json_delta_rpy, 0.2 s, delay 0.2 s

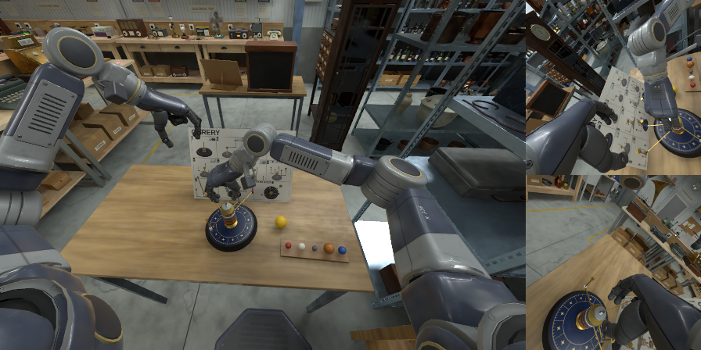R 437 137 1036, 0 0 -100, -6 100 0, 36, tips 14 21 124, 23 72 126, 6 72 125, -10 40 66, -21 39 59. L 514 244 1201, 0 1 -100, -64 77 0, 58, tips 15 -10 125, 24 -83 125, 6 -84 126, -10 -40 66, -21 -39 60. Base. Camera 115 5 1484, 69 3 -73, 4 -100 0

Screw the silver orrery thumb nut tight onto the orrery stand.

{"right": {"position": {"x": -0.4, "y": -0.1, "z": -10.3}, "rotation": {"roll": 0.0, "pitch": 0.1, "yaw": 4.5}}}
